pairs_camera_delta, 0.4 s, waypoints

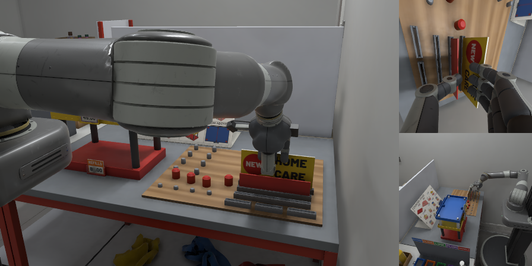R 191 73 926, 19 62 76, 26 -78 57, 13, tips 0 -19 175, 30 17 178, 0 17 178, -30 17 178. Base. Camera 491, -1 -94 -33

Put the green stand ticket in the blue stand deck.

position x=-114 y=-88 z=+2 rotation rx=-2.3 ry=-3.1 rz=+5.9 grip=+1 thumb thumb_x=+0 thumb_y=+0 thumb_z=+0 index index_x=+0 index_y=+0 index_z=+0 middle middle_x=+0 middle_y=+0 middle_z=+0 ring ring_x=+0 ring_y=+0 ring_z=+0 | base forward=+0 left=+0 turn_left=+0.0
